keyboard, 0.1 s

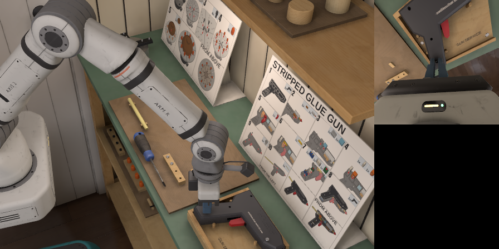R 49 960 712, 0 100 0, 0 0 -100, 9. Base. Camera 1035, 0 69 72, 100 0 0

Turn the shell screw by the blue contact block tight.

> z13
